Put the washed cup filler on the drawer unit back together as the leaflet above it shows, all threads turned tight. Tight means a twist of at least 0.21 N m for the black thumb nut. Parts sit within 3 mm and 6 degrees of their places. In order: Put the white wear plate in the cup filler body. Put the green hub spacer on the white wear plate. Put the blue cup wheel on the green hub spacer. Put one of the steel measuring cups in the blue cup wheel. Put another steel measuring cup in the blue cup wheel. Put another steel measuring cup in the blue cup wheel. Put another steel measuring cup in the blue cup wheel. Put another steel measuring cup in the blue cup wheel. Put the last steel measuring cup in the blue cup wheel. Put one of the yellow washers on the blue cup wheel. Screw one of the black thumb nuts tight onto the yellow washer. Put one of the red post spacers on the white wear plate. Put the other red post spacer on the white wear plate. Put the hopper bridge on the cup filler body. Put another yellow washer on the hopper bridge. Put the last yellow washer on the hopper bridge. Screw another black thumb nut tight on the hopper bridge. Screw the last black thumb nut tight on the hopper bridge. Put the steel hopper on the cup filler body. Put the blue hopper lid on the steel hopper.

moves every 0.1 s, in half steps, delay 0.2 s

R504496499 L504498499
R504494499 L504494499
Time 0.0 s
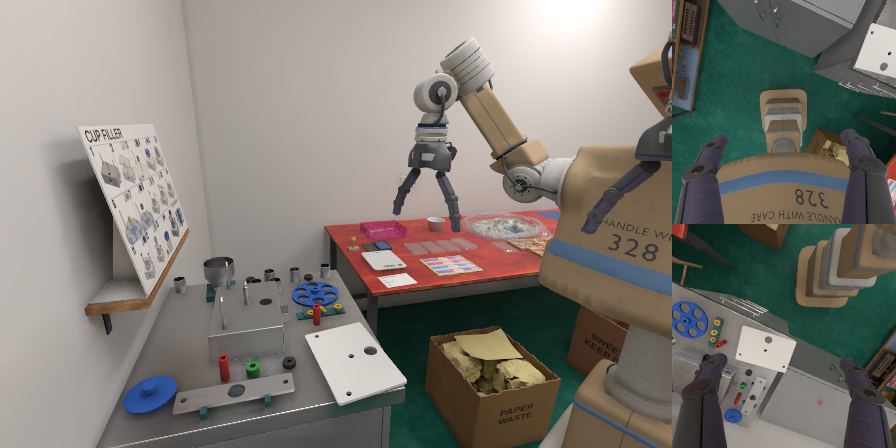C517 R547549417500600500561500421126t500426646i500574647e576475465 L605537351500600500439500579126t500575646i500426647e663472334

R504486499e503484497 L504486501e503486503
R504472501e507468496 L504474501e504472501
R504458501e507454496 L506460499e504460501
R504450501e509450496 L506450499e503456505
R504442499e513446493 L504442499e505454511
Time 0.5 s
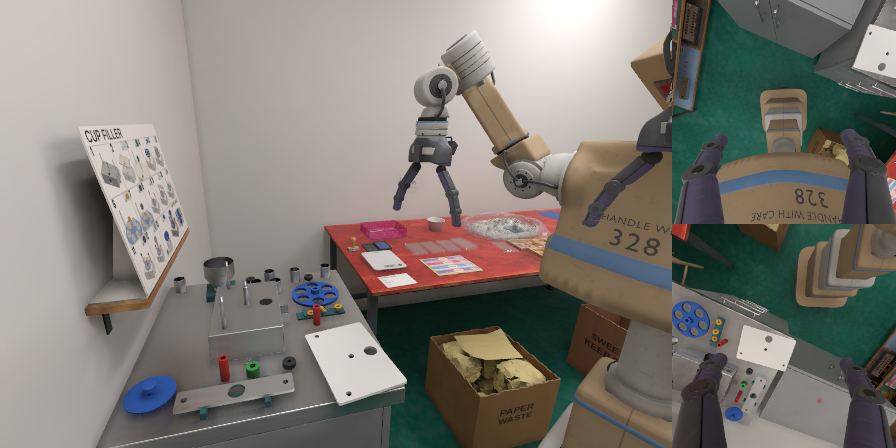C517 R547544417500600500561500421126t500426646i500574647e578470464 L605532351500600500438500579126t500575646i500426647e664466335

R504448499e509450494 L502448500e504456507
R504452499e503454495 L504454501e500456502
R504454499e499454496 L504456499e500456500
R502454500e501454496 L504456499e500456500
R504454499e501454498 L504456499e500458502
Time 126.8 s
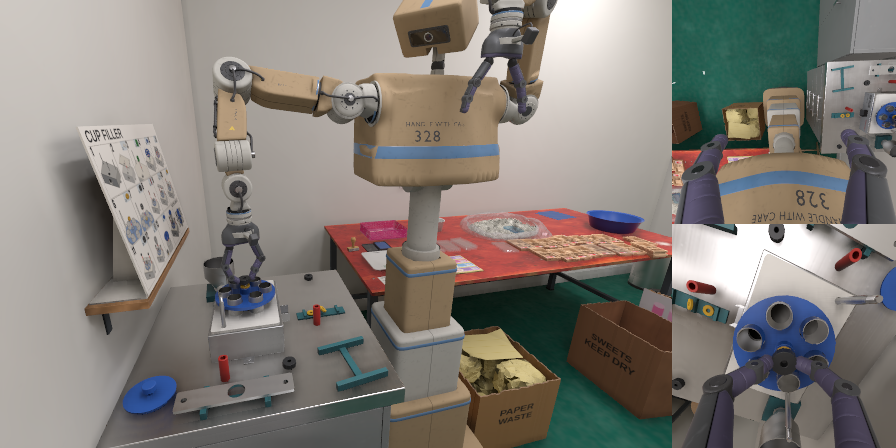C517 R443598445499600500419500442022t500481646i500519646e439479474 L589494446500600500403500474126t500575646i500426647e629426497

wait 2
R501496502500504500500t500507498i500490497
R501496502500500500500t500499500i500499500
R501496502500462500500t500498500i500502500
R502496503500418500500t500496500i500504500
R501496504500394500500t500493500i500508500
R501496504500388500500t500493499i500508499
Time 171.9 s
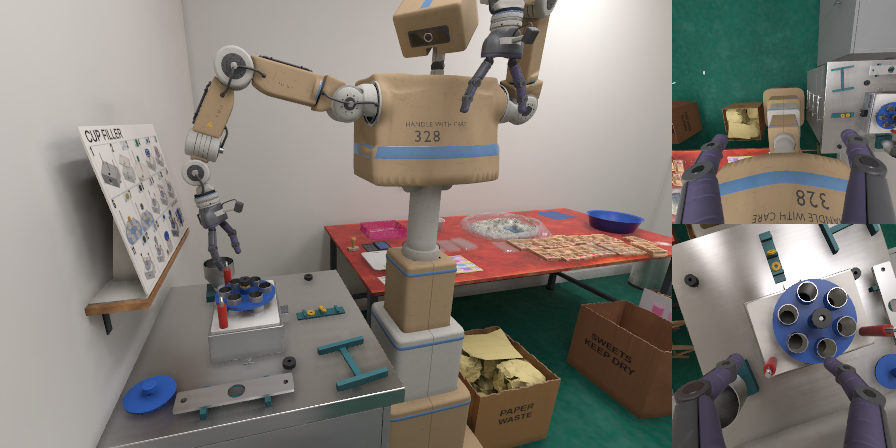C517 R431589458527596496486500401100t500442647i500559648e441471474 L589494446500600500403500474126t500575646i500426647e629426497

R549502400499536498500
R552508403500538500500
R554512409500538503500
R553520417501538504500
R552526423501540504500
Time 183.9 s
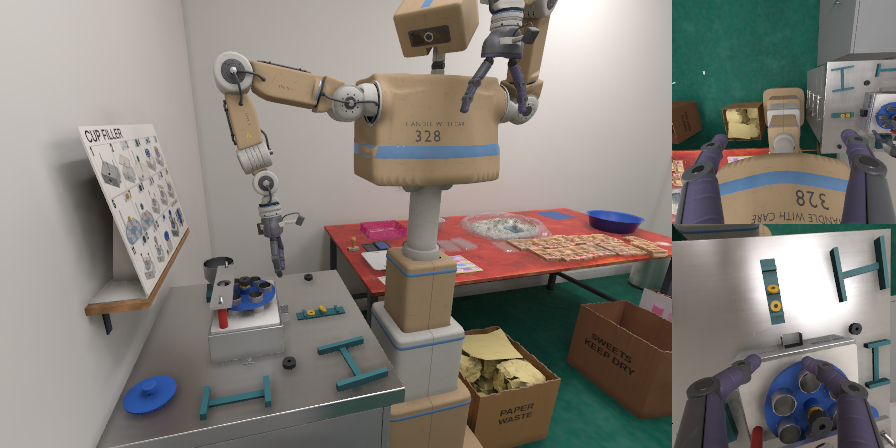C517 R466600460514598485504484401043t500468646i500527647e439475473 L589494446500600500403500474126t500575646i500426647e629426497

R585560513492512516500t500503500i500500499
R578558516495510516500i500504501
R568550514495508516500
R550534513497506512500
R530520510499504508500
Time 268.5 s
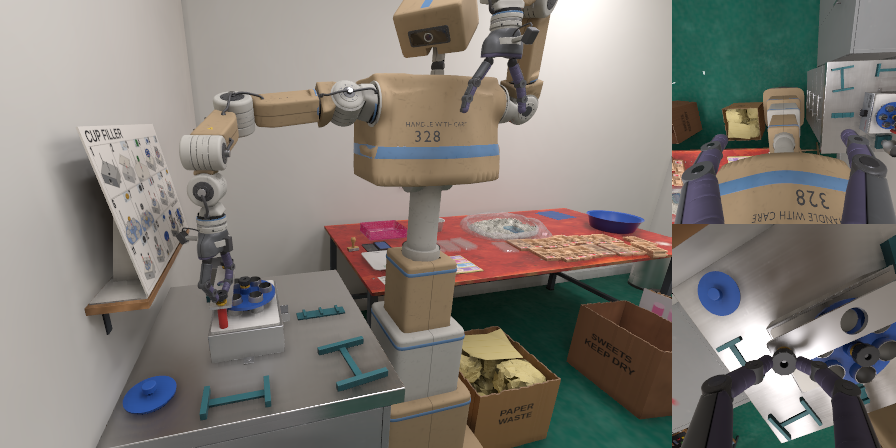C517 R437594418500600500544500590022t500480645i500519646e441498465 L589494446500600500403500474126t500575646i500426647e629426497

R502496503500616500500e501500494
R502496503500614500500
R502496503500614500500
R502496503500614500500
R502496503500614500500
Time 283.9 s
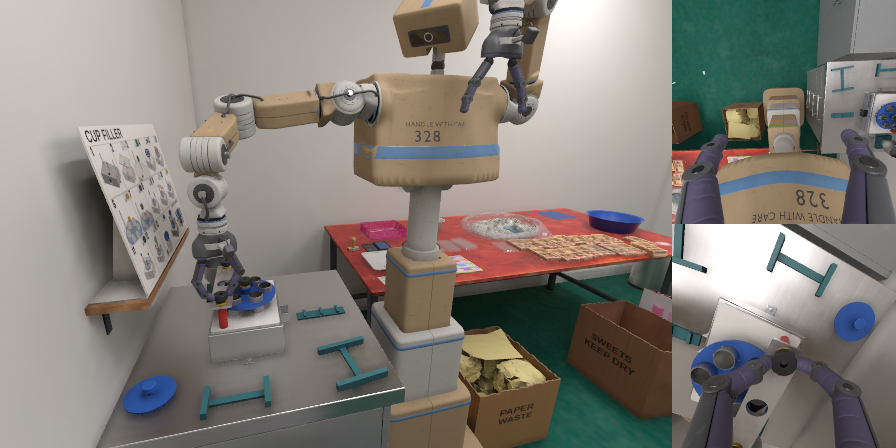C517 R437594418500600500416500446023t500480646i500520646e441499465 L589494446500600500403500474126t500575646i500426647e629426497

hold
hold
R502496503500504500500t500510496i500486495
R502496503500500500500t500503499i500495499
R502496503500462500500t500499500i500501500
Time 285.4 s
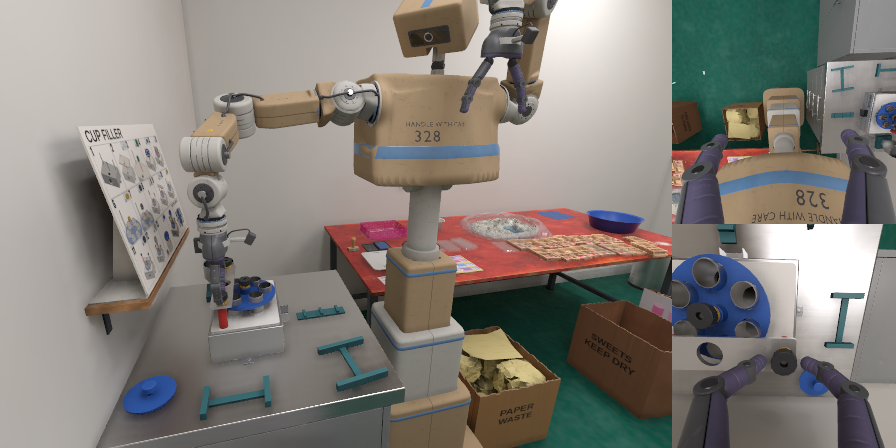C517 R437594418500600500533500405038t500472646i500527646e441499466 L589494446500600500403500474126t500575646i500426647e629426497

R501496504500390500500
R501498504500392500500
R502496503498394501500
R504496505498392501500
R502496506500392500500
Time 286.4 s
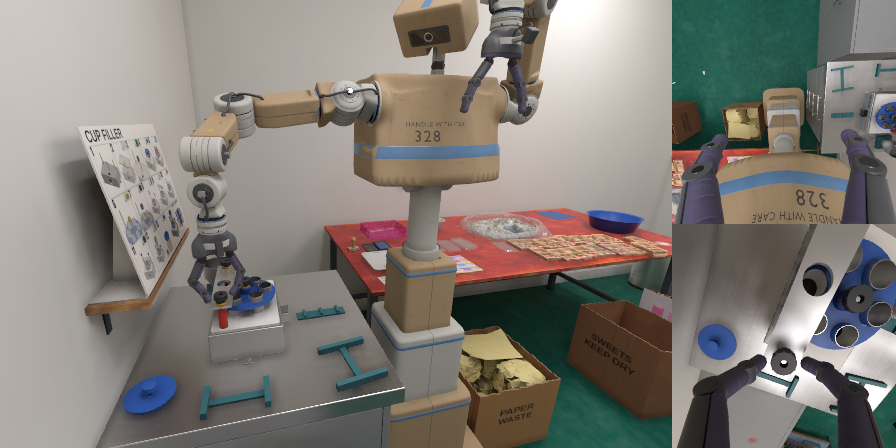C517 R437594418500600500575500566038t500472646i500527646e441498465 L589494446500600500403500474126t500575646i500426647e629426497

R502496503500392500500
R502498503500390500500
R501496504498392501500
R501496504498390501500
R501496504500398500500
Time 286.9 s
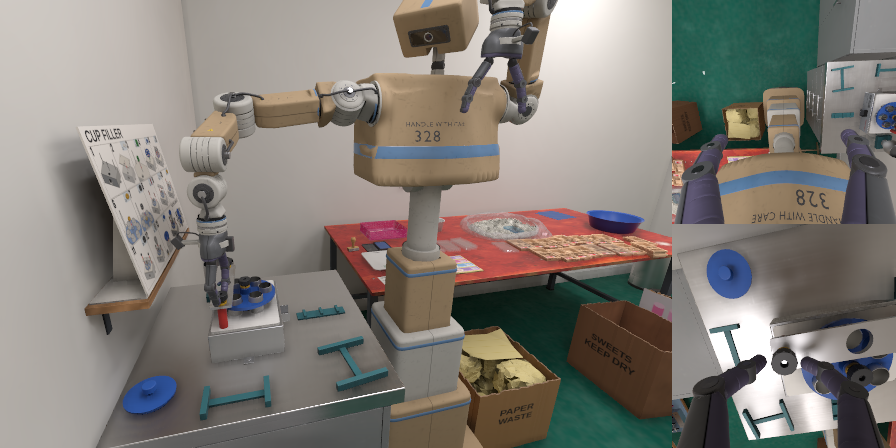C517 R437595418500600500487500599039t500472646i500527646e441498465 L589494446500600500403500474126t500575646i500426647e629426497

R502496503500434500500
R502496503500474500500
R502496503
Rt500505500i500495500
hold
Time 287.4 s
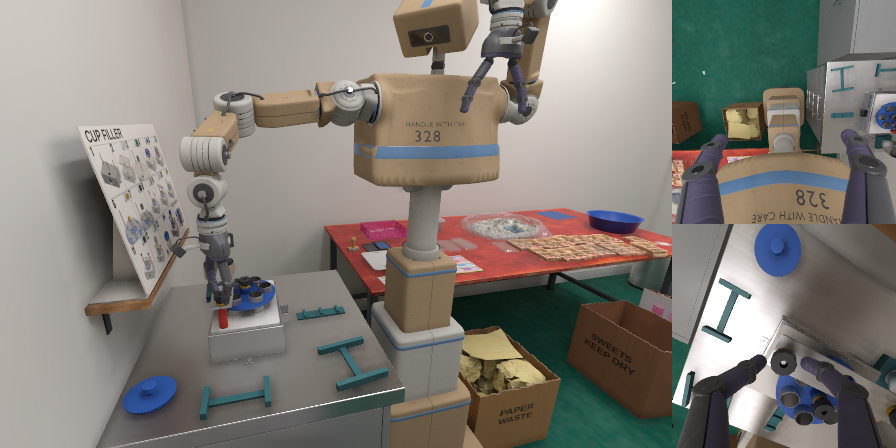C517 R437594418500600500434500575039t500472646i500527646e441498465 L589494446500600500403500474126t500575646i500426647e629426497

Rt500505500i500495500
Rt500505500i500495500
Rt500505500i500495500
Rt500501500i500499500
Rt500505498i500492497
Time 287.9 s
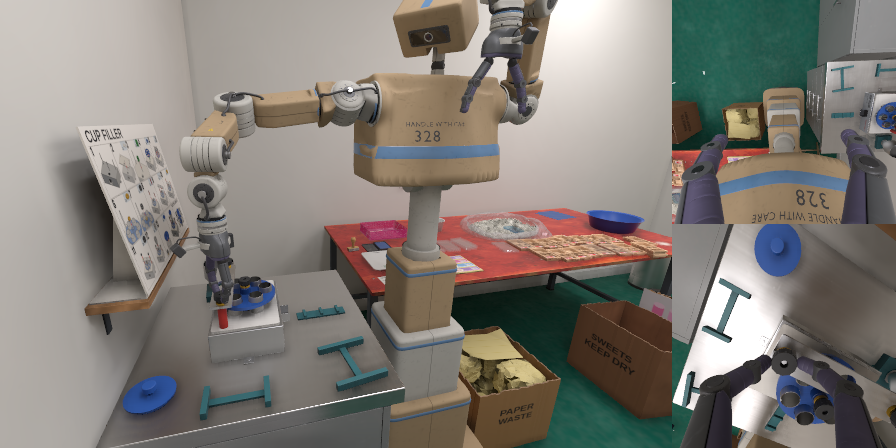C517 R437594418500600500434500575027t500478646i500522647e441498465 L589494446500600500403500474126t500575646i500426647e629426497

Rt500510496i500485494
R502496503500506500500t500513495i500480492
R502496503500542500500
R502496503498582501500t500513495
R502496503498604501500i500481493
R502496503500608500500
R502496503500608500500
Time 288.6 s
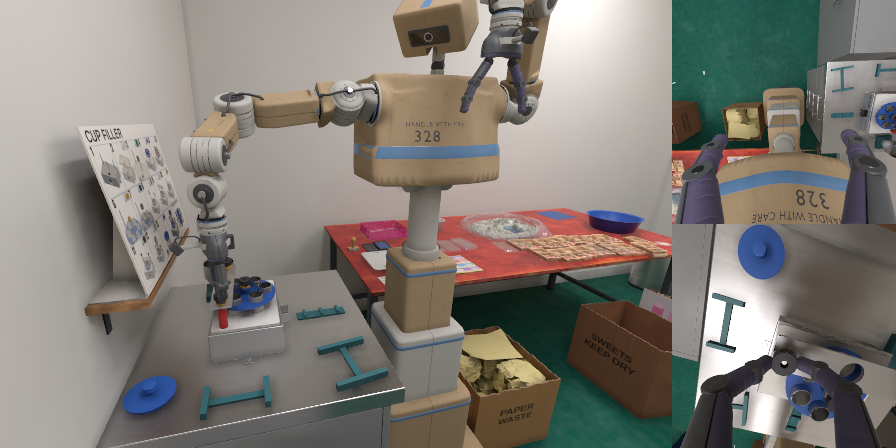C517 R437595418500600500459500591024t500480645i500520646e441498465 L589494446500600500403500474126t500575646i500426647e629426497

R502496503500608500500
R502496503500608500500
R502496503500608500500
R504496505500610500500
R504496505500608500500
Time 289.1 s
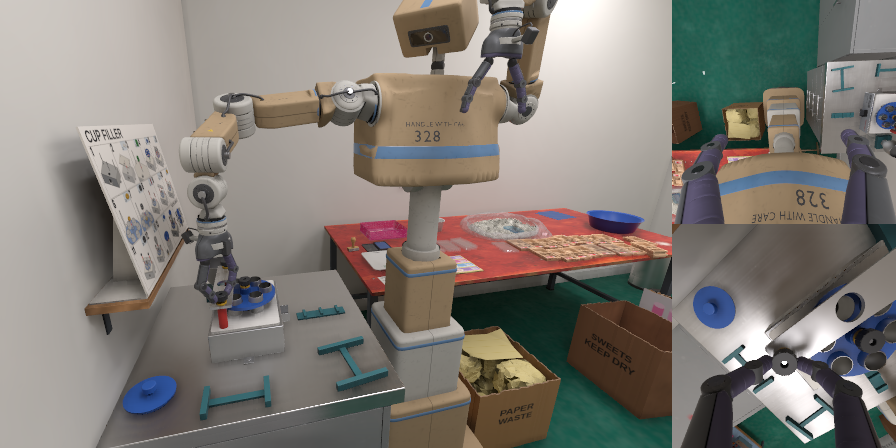C517 R437595418500600500560500580024t500480645i500520646e441499465 L589494446500600500403500474126t500575646i500426647e629426497

R502496503500610500500
R502496503500610500500
R502496503498610501500e500496497
R502496503498610501500
R502496503499608498500
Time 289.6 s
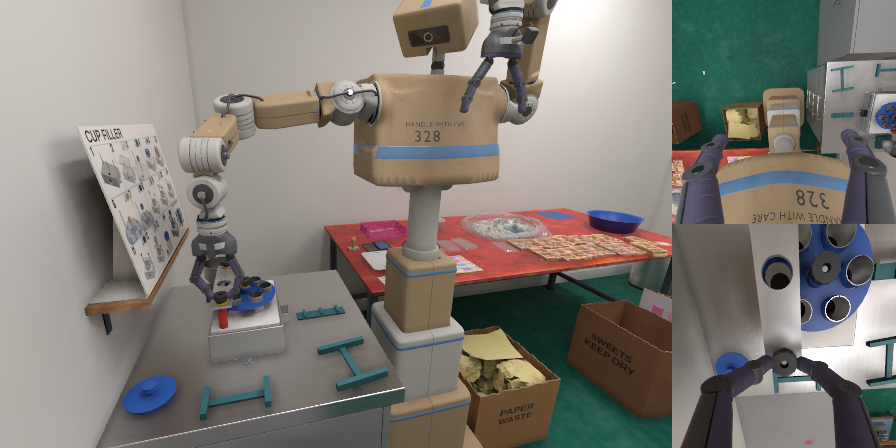C517 R437595418500600501600500505024t500480645i500520646e441499465 L589494446500600500403500474126t500575646i500426647e629426497

R502496503499608498500
R502496503500608500500
R502496503500610500500
R502496503500608500500
R502496503500608500500
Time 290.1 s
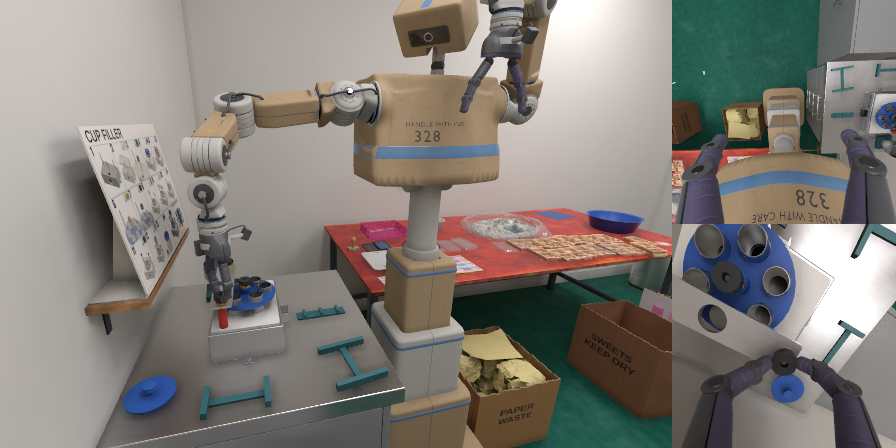C517 R437595418500600500551500414023t500480645i500520646e441498465 L589494446500600500403500474126t500575646i500426647e629426497

R502496503500606500500
R502496503500608500500
R502496503500610500500
R502496503498608501500
R502496503498608501500
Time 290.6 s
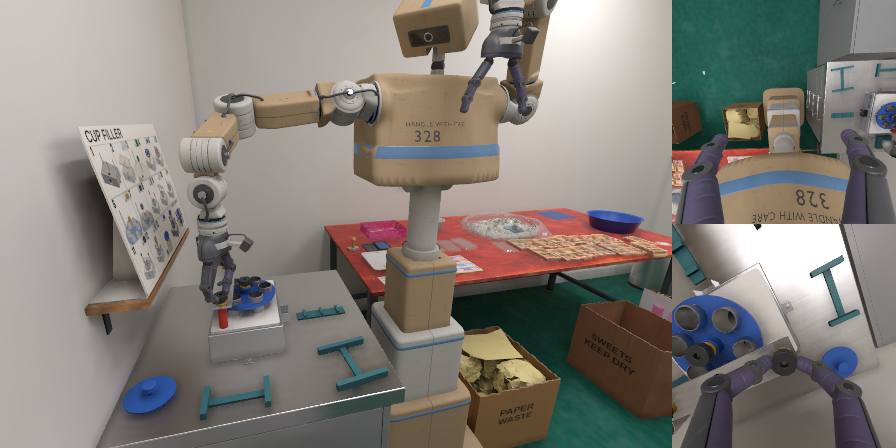C517 R437595418500600500466500406023t500480645i500520646e441499465 L589494446500600500403500474126t500575646i500426647e629426497

R502496503500600500500
R502496503499564498500
hold
R502496503500504500500
hold
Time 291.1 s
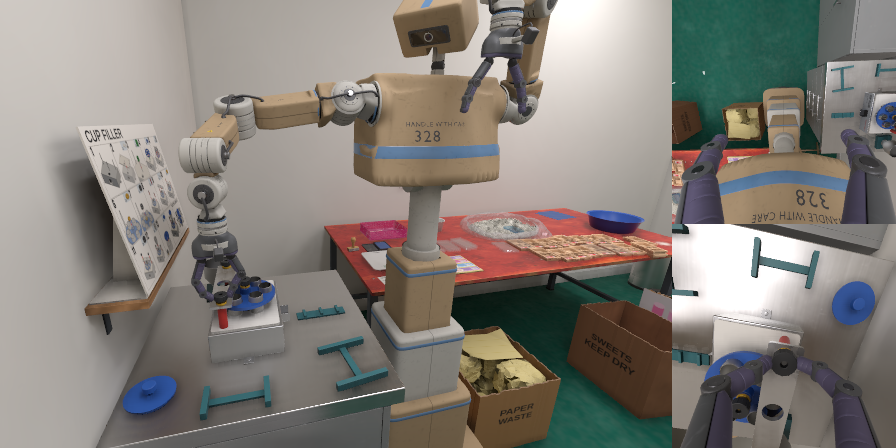C517 R437595418500600500406500465023t500480645i500520646e441499466 L589494446500600500403500474126t500575646i500426647e629426497

hold
R502496503498502501500t500509497i500486495
R502496503498498501500t500503499i500495499
R502496503500462500500t500499500i500501500
R502496503500418500500t500497500i500503500
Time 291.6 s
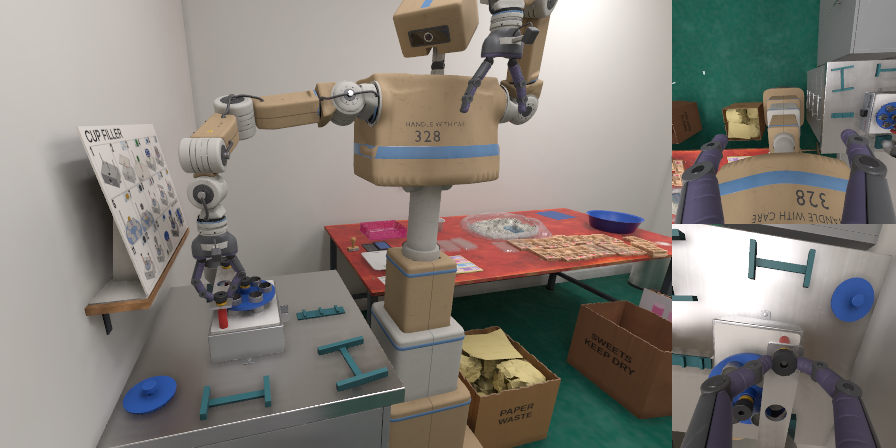C517 R437595418500600500406500466024t500480645i500520646e441499466 L589494446500600500403500474126t500575646i500426647e629426497

R501496504500396500500t500495500i500505500
R501496504500390500500t500494500i500506500
R501496504500390500500
R502496506500388500500
R502496506500388500500
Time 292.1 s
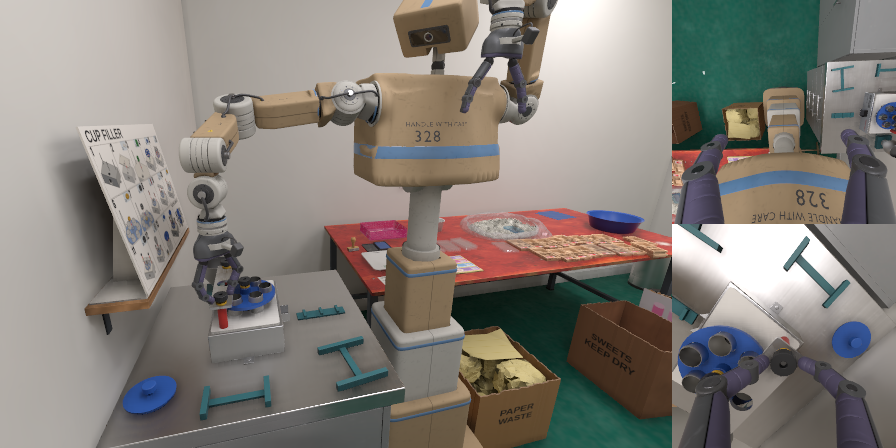C517 R437595418500600500447500415034t500474646i500525646e441499465 L589494446500600500403500474126t500575646i500426647e629426497

R502496503500392500500
R502496503498390501500
R502496503498388501500
R501496504500388500500
R502496503500388500500
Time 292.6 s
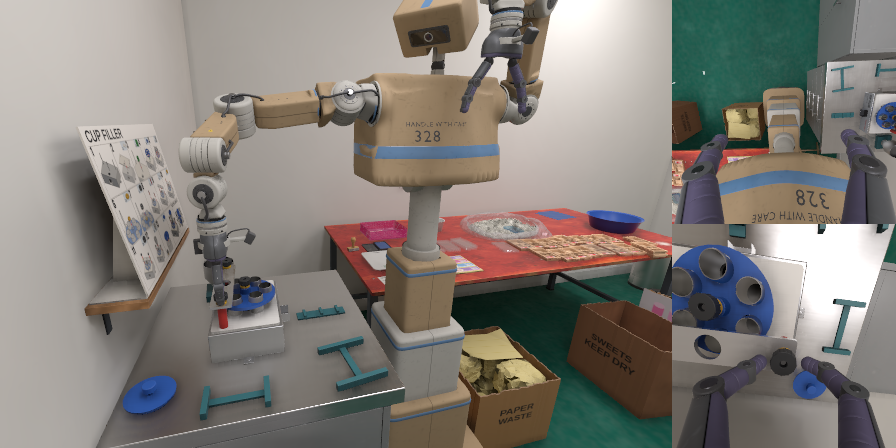C517 R437595418500600500543500410039t500472646i500527646e441499466 L589494446500600500403500474126t500575646i500426647e629426497

R502496503500392500500
R502496503498388501500
R501496504498388501500
R501496504501390502500
R502496503500388500500
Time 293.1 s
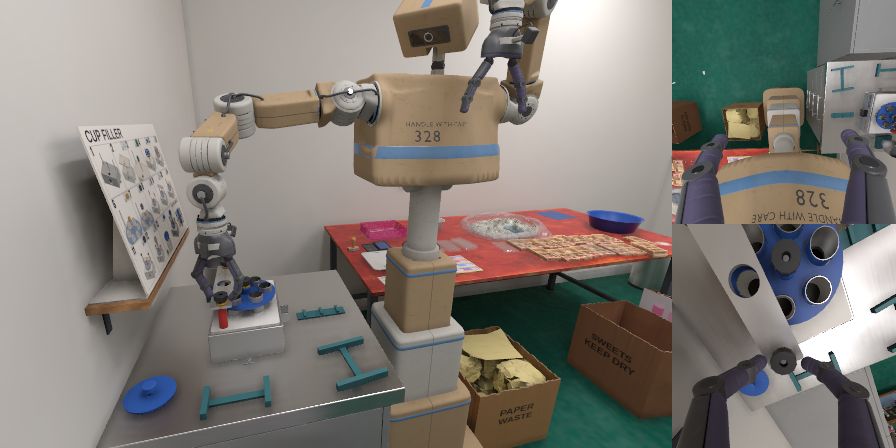C517 R437595418500600500599500487039t500472646i500527646e441498465 L589494446500600500403500474126t500575646i500426647e629426497

R502498503500388500500
R502496503498388501500
R504496505498392501500
R501496504500390500500
R502496503500390500500
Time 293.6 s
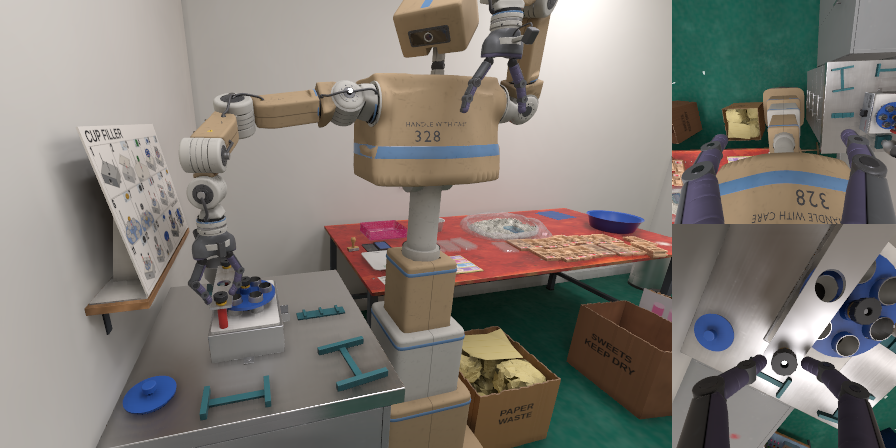C517 R437595418500600500557500582039t500472646i500527646e441498465 L589494446500600500403500474126t500575646i500426647e629426497

R502496503500388500500
R502496503498390501500
R502496503498390501500
R501496504500398500500
R501496504500434500500
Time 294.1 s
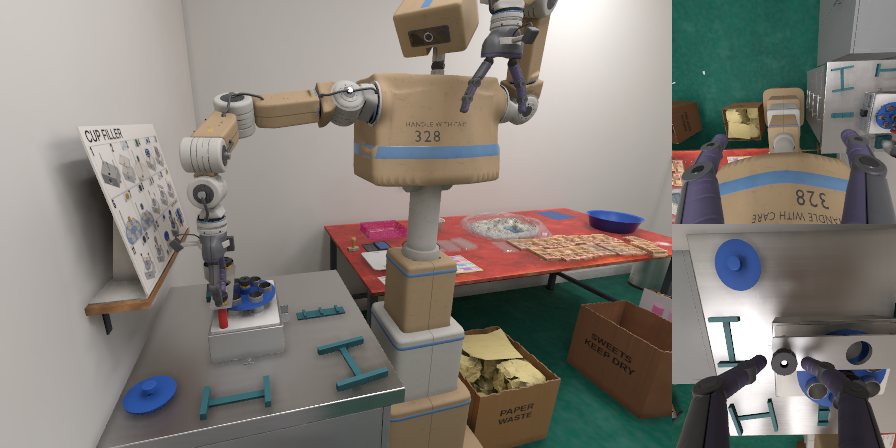C517 R437595418500600500471500596039t500472646i500527646e441498465 L589494446500600500403500474126t500575646i500426647e629426497

hold
hold
Rt500504500i500496500
hold
Rt500504500i500496500
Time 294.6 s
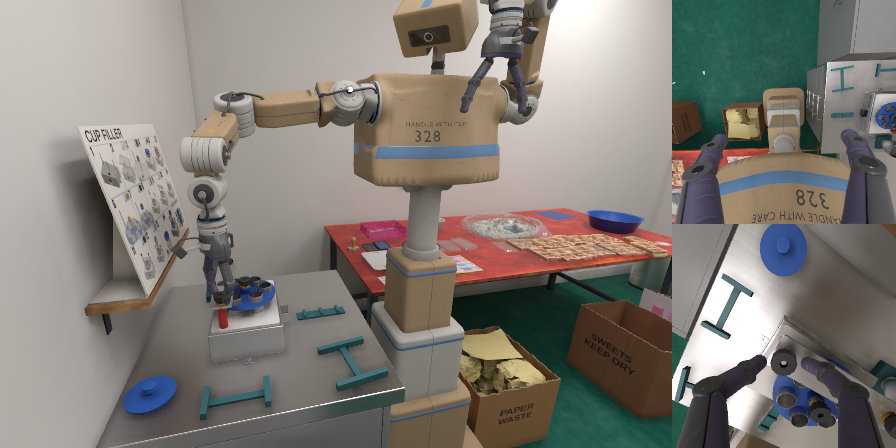C517 R437595418500600500429500571037t500473646i500527646e441498465 L589494446500600500403500474126t500575646i500426647e629426497

Rt500504500i500496500
Rt500504500i500496500
Rt500504500i500496500
Rt500499500i500496500
Rt500504499i500493498
Rt500515494i500479491
Rt500525489i500467483
R502496503500506500500t500526488i500464481
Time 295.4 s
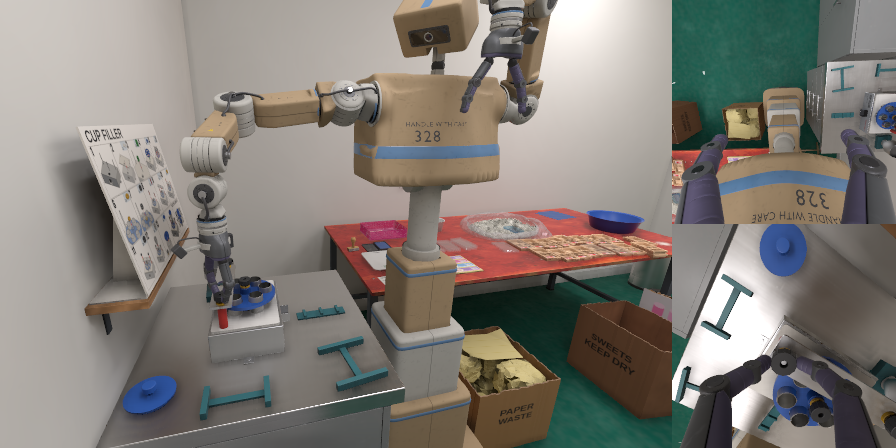C517 R437595418500600500430500571025t500478646i500520647e441498465 L589494446500600500403500474126t500575646i500426647e629426497

R502496503500542500500
R502496503500580500500
R502496503500598500500i500464481
R502496503500604500500
R502496503500606500500
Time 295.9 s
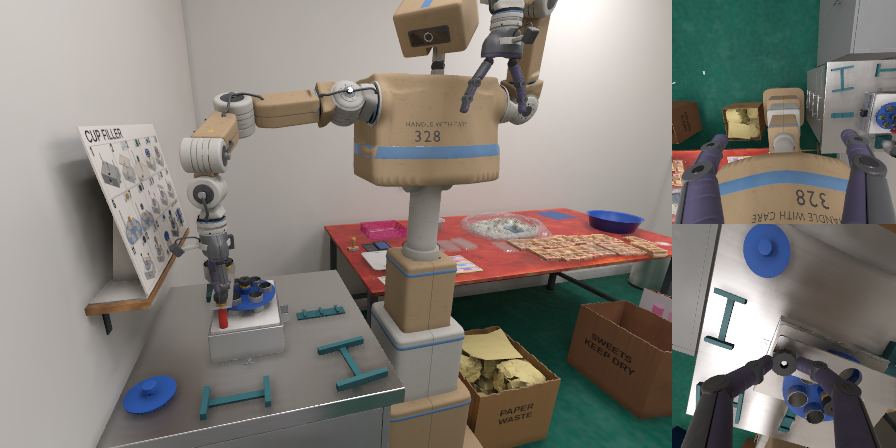C517 R437595418500600500453500588021t500481645i500519646e441498465 L589494446500600500403500474126t500575646i500426647e629426497

R502496503500606500500
R502496503500604500500
R502496503500606500500
R502496503500604500500
R502496503500604500500
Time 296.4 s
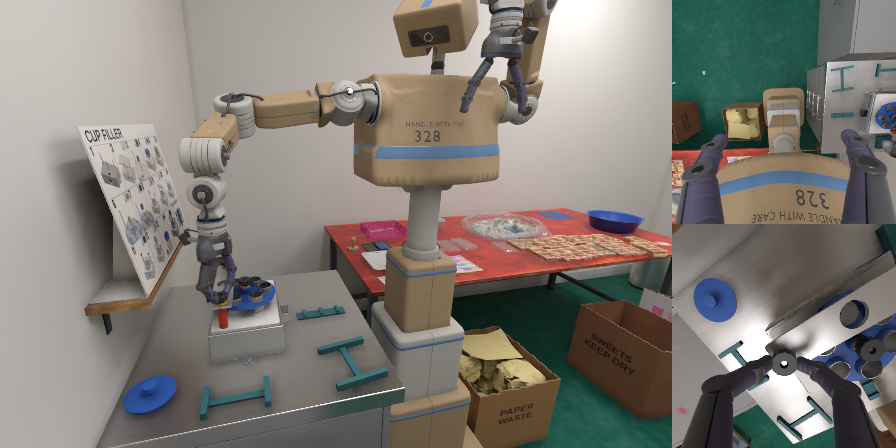C517 R437595418500600500551500586021t500481645i500519646e441499465 L589494446500600500403500474126t500575646i500426647e629426497

R502496503500606500500
R502496503500604500500
R502496503500604500500
R502496503500606500500e501498494
R502496503500604500500
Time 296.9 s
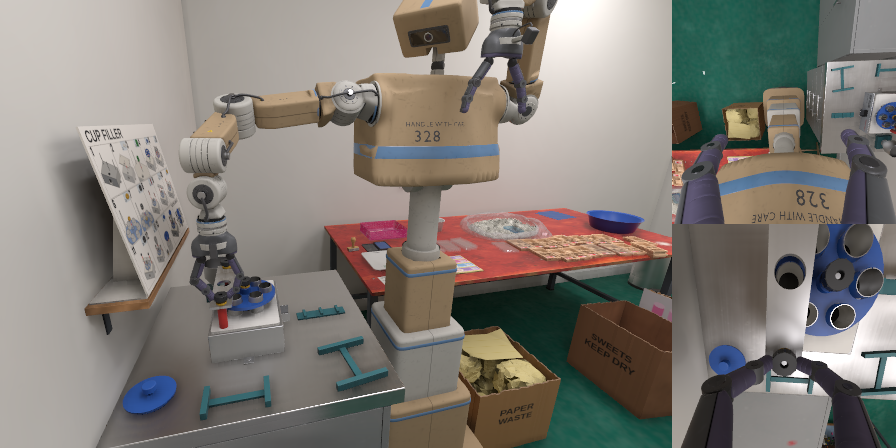C517 R437595418500600500598500519021t500481645i500519646e441499465 L589494446500600500403500474126t500575646i500426647e629426497

R502496503500606500500
R502496503500606500500
R502496503500604500500
R502496503500590500500
R502496503500574500500
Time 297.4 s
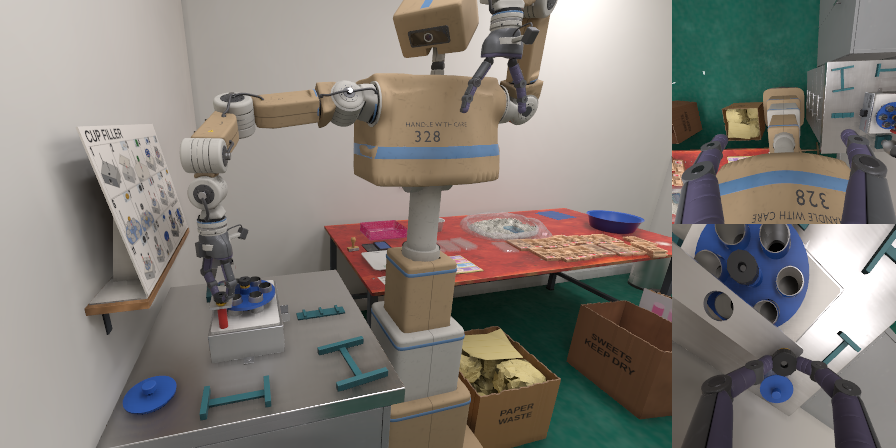C517 R437595418500600500566500425021t500481645i500519646e441498465 L589494446500600500403500474126t500575646i500426647e629426497

R502496503500566500500
R502496503500566500500
R502496503498566501500
R502496503498562501500
R501496504500540500500
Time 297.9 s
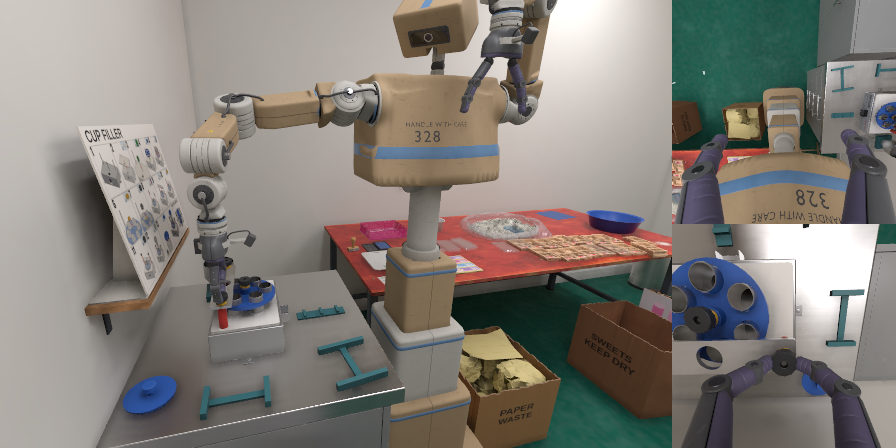C517 R437595418500600501513501401021t500481645i500519646e441499465 L589494446500600500403500474126t500575646i500426647e629426497

R502496503
hold
hold
Rt500513495i500481493
Rt500501500i500499500
Rt500498500i500502500
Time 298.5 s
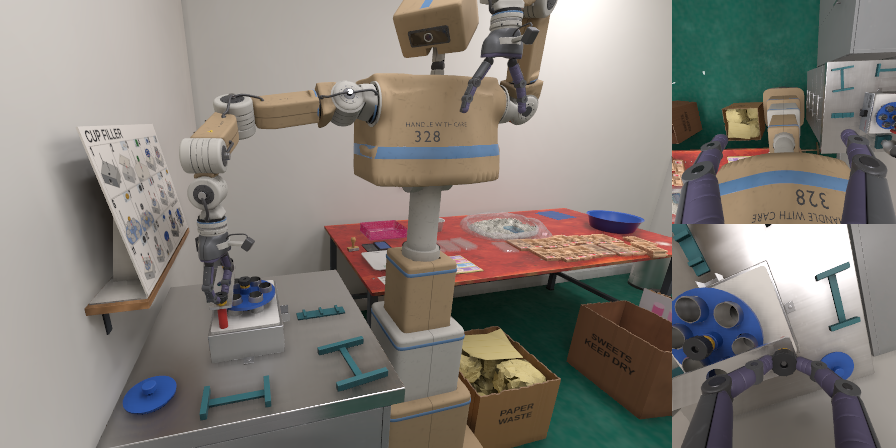C517 R437595418500600500485500401021t500481645i500519646e441499465 L589494446500600500403500474126t500575646i500426647e629426497

Rt500496500i500504500
Rt500493500i500507500
Rt500493500i500507500
Rt500496500
hold
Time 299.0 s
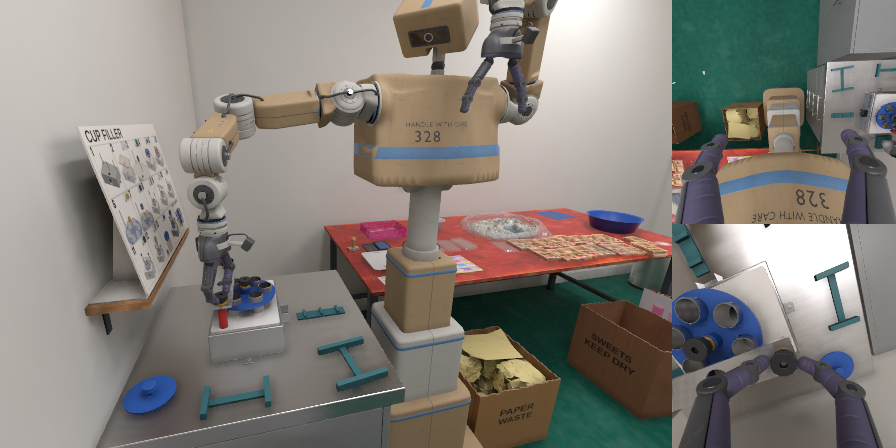C517 R437595418500600500484500401036t500473646i500526646e441499465 L589494446500600500403500474126t500575646i500426647e629426497

R501490504
R501478504
R500468510498498501500t500487500i500513500
R497464522499494498500t500475500i500524500
R491468544499486498500t500472500i500530500
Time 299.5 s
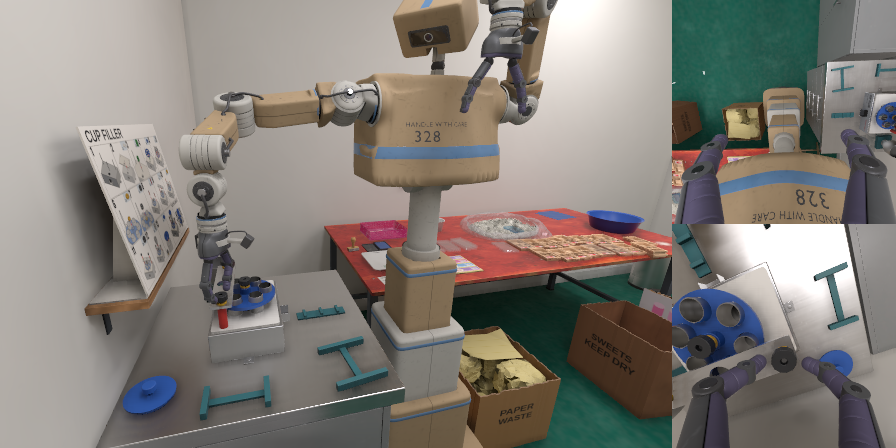C517 R437593418500600500484500401041t500471646i500529646e441498466 L589494446500600500403500474126t500575646i500426647e629426497

R484474572500474497500t500480500i500522500
R482482592499466496500t500489500
R481486600500462493500
R479490599501462492500
R478492597501462492500
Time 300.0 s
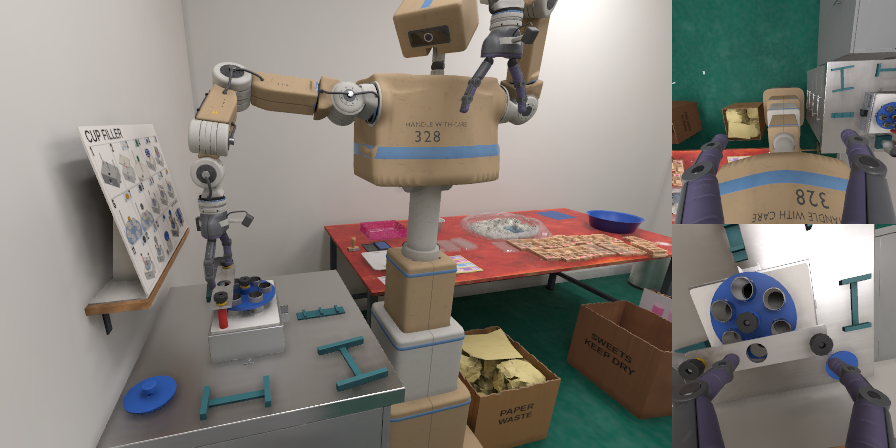C517 R433587437502600500508500400105t500439646i500560647e438478476 L589494446500600500403500474126t500575646i500426647e629426497

R477494593501462492500
R479496589502462493500
R480498586504462492500
R482500582504464492500
R482502576504464492500
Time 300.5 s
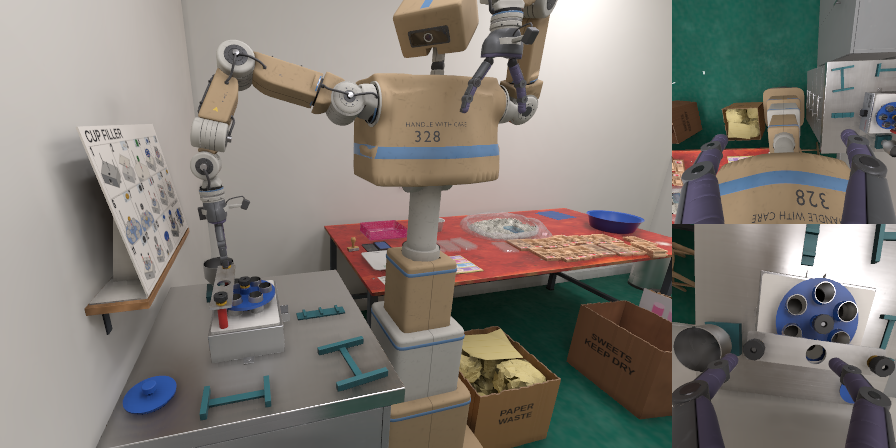C517 R427586458508600503538500408106t500438646i500560647e439469482 L589494446500600500403500474126t500575646i500426647e629427497

R483506570505462494500
R484510568505462494500
R484512562505464494500
R483516558506464495500
R484522555506462495500
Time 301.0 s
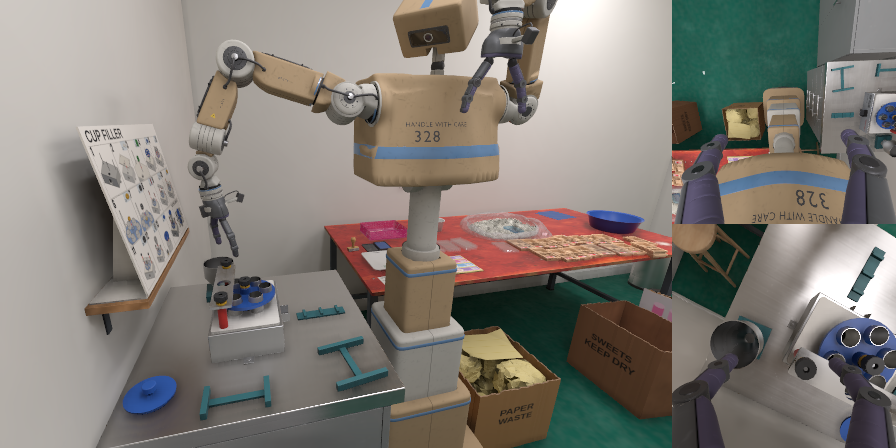C517 R422588476513599511566499425106t500438646i500560647e440468483 L589494446500600500403500474126t500575646i500426647e629427497

R482526549506462495500
R475528544506462498500
R469528536504462499500
R465528527504462499500
R466524521504466499500
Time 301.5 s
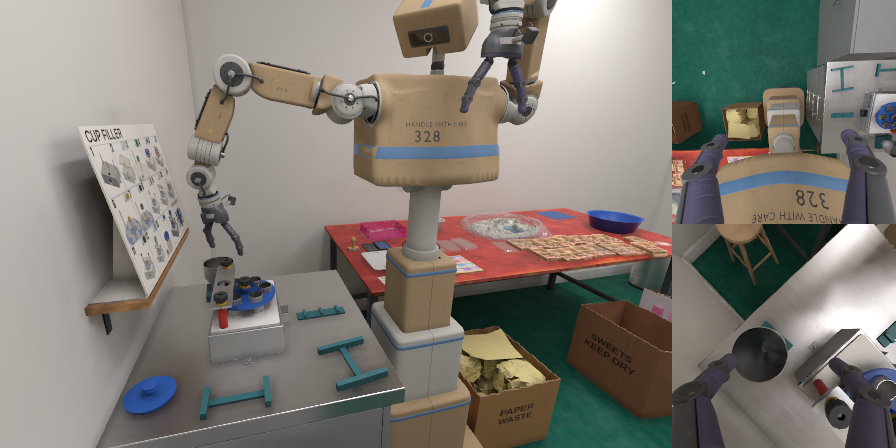C517 R416596489511597521589499455106t500438646i500560647e438477479 L589494446500600500403500474126t500575646i500426647e629427497

R471518515503474500500
R480508507501486502500
R492502503501494502500
hold
hold
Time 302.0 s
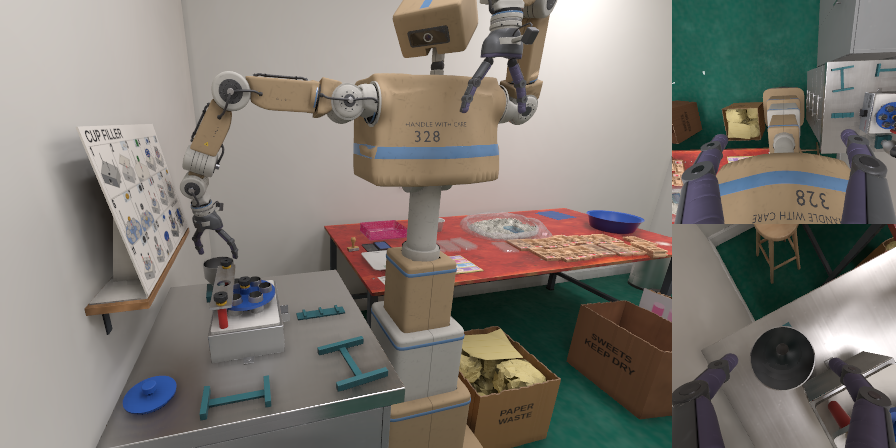C517 R409601492508597525596500473106t500438646i500560647e437484477 L589494446500600500403500474126t500575646i500426647e629427497

R502496503
R502500503
R501508502
R501520502498500501500
R503530500
R501530502
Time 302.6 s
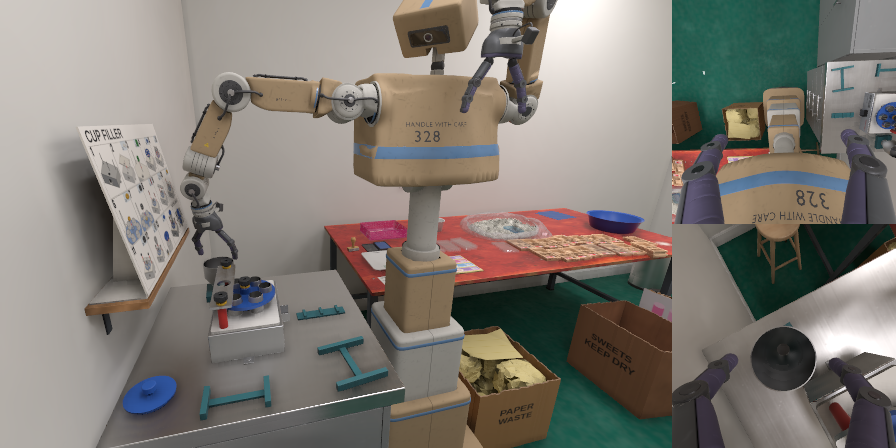C517 R409602492507596525596500473106t500438646i500560647e437486476 L589494446500600500403500474126t500575646i500426647e629427497

R502524503
R502516503
R502512503
R502508503
hold
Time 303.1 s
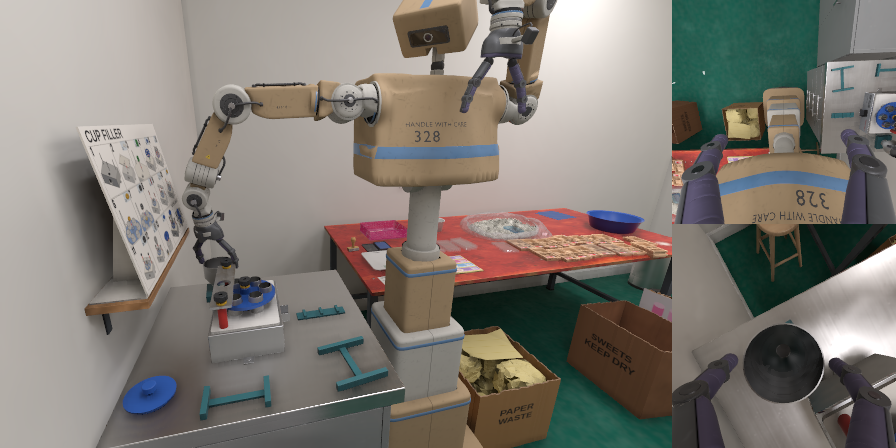C517 R409609492507597525596500473106t500438646i500560647e437492476 L589494446500600500403500474126t500575646i500426647e629427497

hold
Rt500506500i500495500
hold
Ri500495500
Rt500502500i500495500
Ri500495500
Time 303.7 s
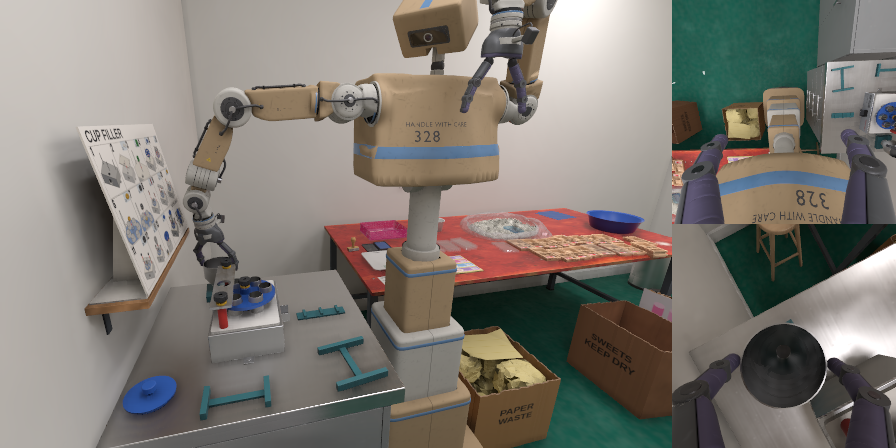C517 R409610492507597525596500473098t500443646i500557647e437493476 L589494446500600500403500474126t500575646i500426647e629427497

Rt500502500i500495500
Rt500503500i500495500
Rt500504500i500499500
Rt500504500
Rt500501500i500496500
Rt500505500i500488500
Rt500509501i500481500
R501494502t500511500i500481499
R501484502t500513500i500480499
R502472503
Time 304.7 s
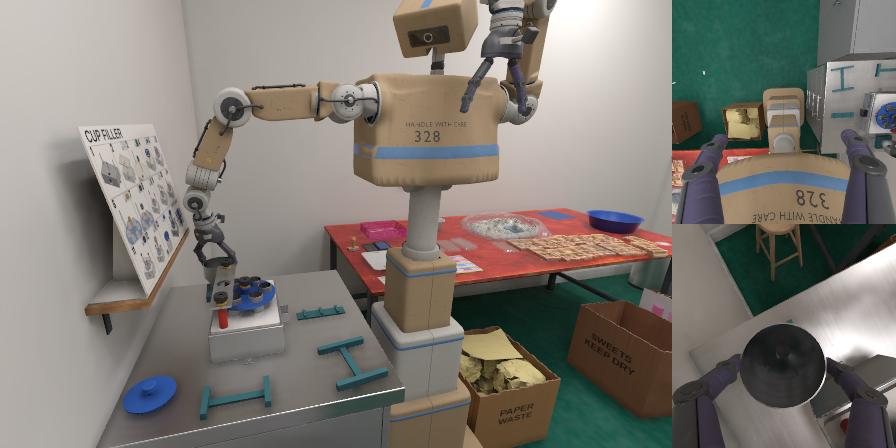C517 R409610492507597525596500473086t500447646i500550646e437493476 L589494446500600500403500474126t500575646i500426647e629427497

R506452501500504500500
R512436499500510500500
R522426493500522500500
R533424487502532499500
R537426482502536499500e507440520
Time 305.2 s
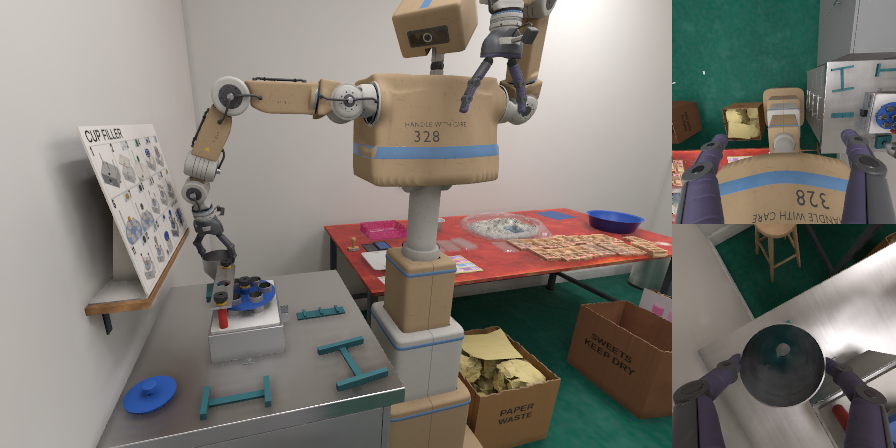C517 R410600492507597524595501468085t500447646i500549647e438481477 L589494446500600500403500474126t500575646i500426647e629426497

R536430481503538498500
R534432479504538495500
R533432475505540494500
R533436470505538494500
R532438466505538494500
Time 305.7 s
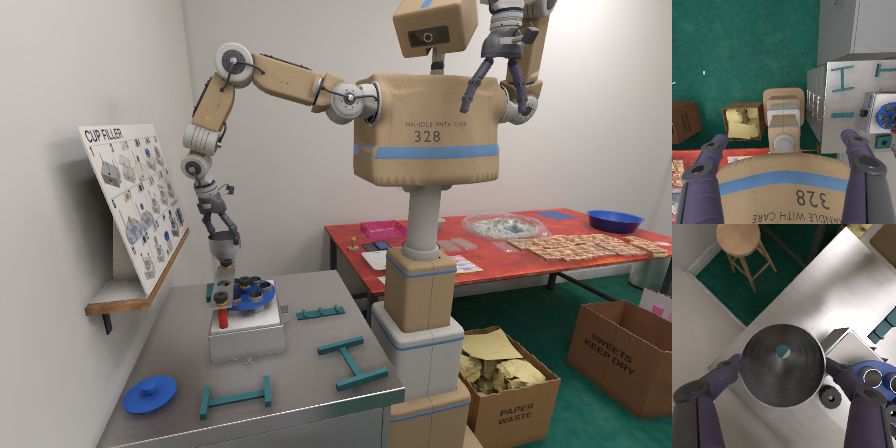C517 R419583486517596523580501439085t500447646i500549647e441465482 L589494446500600500403500474126t500575646i500426647e629427497

R528444461505536494500
R527448457504538492500
R524458452502538493500
R519468446500538497500
R516478438500538500500
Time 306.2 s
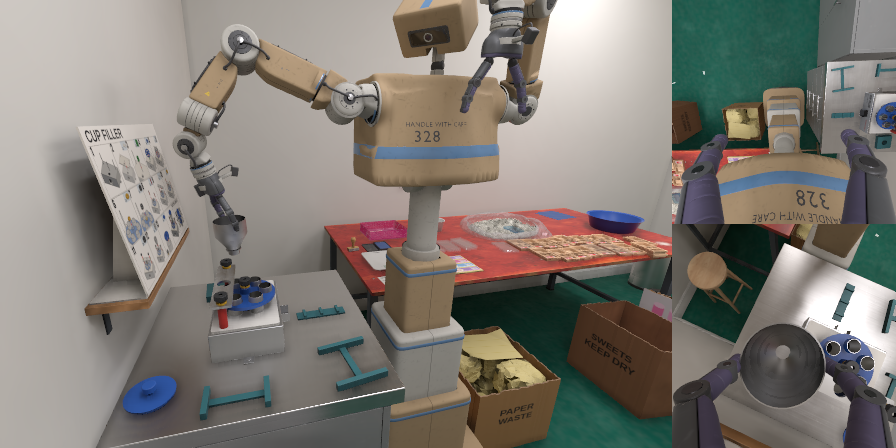C517 R426570477528594520557501418085t500447646i500549647e443459483 L589494446500600500403500474126t500575646i500426647e629427497

R514488432497538502500
R510498427496538505500
R506504425497536510500
R504508426497536510500
R505510431497534510500
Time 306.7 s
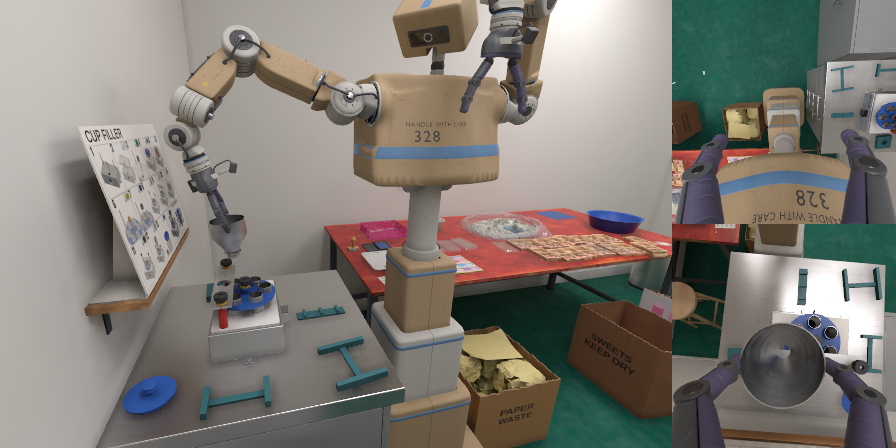C517 R430566459532594509526500403085t500447646i500549647e442461484 L589494446500600500403500474126t500575646i500426647e629426497

R504510449498526507500
R504506469498518504500
R503500488
hold
hold
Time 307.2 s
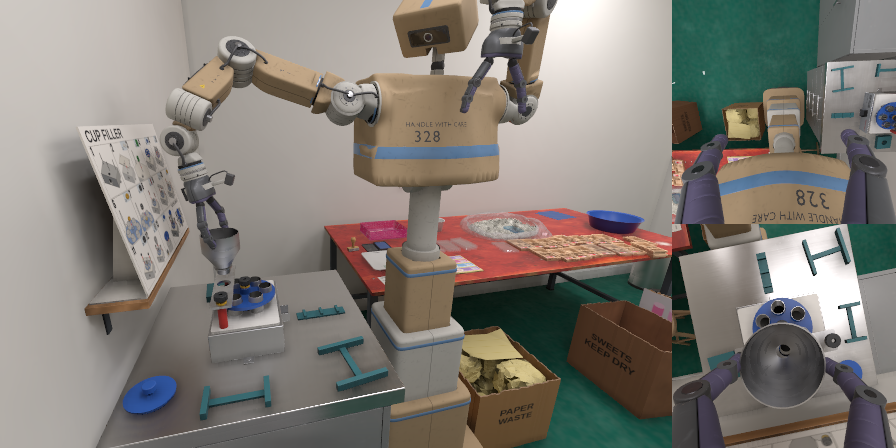C517 R430569443526596501500501400085t500448646i500549647e440467482 L589494446500600500403500474126t500575646i500426647e629426497

hold
R501506502498500501500
R502516499
R501520502
R502518503
